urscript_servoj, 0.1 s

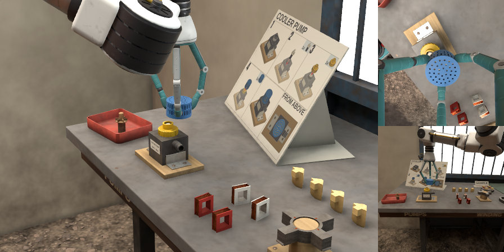R joints 43 54 -56 125 64 -99 129, 460 -242 138, 1 0 -100, 38 -92 1, 48, tips 0 -28 198, 27 17 199, -27 17 199. Torso joints 487. Camera -300 -1288 609, 56 74 -37, 80 -60 0
servoj([0.7459, 0.9432, -0.9745, 2.1872, 1.1225, -1.7342, 2.2428])
rq_move(185)
set_thumb([0.000, -0.028, 0.198])
set_index([0.027, 0.017, 0.199])
set_middle([-0.027, 0.017, 0.199])
set_torso([0.487])

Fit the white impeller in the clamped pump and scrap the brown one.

servoj([0.7017, 0.9109, -1.0115, 2.1949, 1.0593, -1.7100, 2.2787])
rq_move(206)
set_thumb([0.000, 0.013, 0.181])
set_index([-0.027, -0.016, 0.169])
set_middle([0.027, -0.016, 0.169])
